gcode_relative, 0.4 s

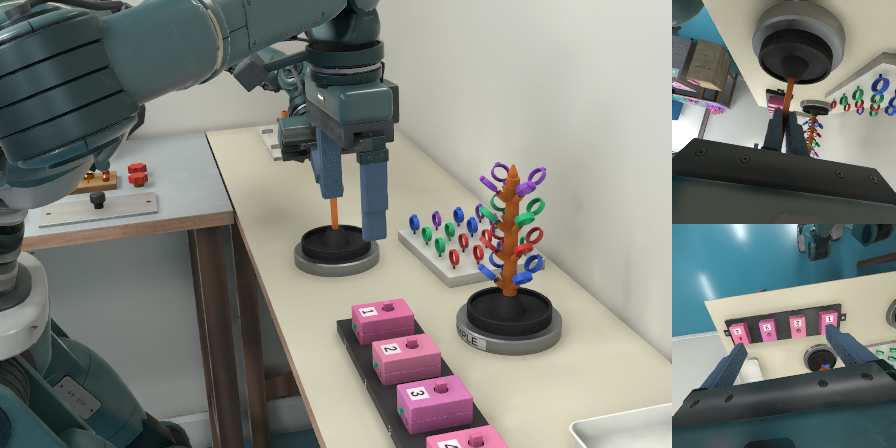R 315 -362 227, 0 0 -100, 0 100 0, 110. L 413 16 108, -7 -82 -57, 100 -8 0, 7. Base. Camera 73 -1092 515, 27 89 -37, 95 -31 -5

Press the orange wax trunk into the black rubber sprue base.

T2 G91 G1 X-0.1 Y-0.4 Z-12.1 A0.0 B0.0 C0.0 S0.0
